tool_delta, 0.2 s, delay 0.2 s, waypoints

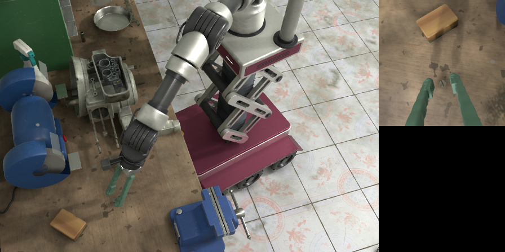R -186 1200 551, -34 91 -25, -61 -1 79, 32. Camera 1244, 3 83 56, 100 -3 0

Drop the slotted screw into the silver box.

R492500519500500499490
